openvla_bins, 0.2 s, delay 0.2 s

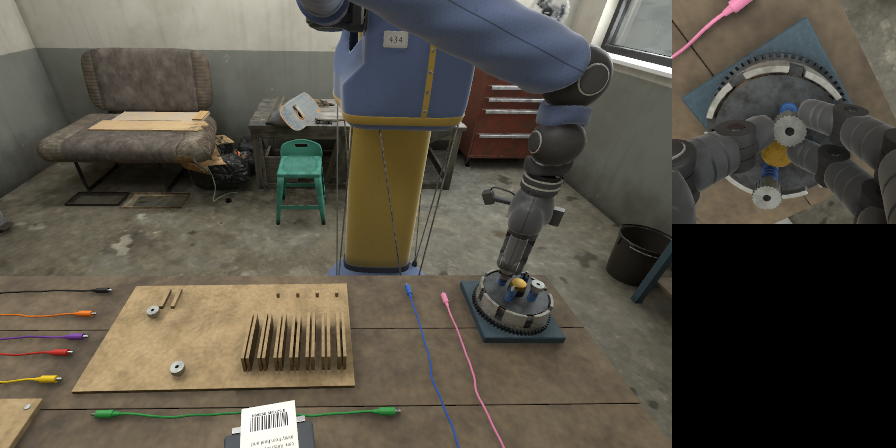R 349 87 701, -1 83 56, 57 -46 68, 11, tips 0 -17 176, 15 19 178, -15 13 178. Base. Camera 579, 1 -82 -57

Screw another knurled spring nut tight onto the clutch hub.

127 128 129 127 189 171 0 128 128 128 128 128 128 128 128 128 128 128 128
